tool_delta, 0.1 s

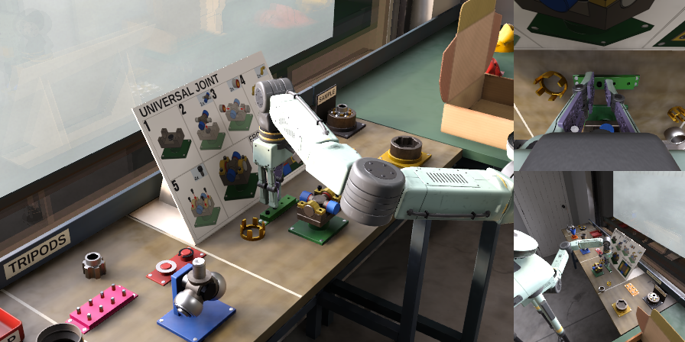R 37 828 1368, 0 100 0, 60 0 80, 17. Base. Camera 876, 0 49 87, 100 0 0

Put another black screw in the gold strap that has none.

R500500502
